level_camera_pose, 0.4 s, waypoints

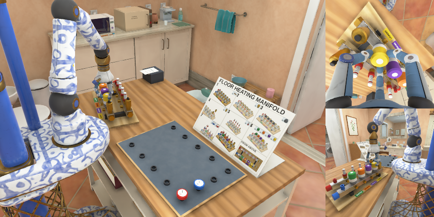R -294 663 1215, -1 100 0, -65 -1 76, 37, tips 0 -26 146, 22 14 146, -24 15 146. Base. Camera 801, 1 52 85, 100 -1 0
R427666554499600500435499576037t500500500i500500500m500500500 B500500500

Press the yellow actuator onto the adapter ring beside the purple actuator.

R427670554499600500435499576022t500518492i480487489m523486488
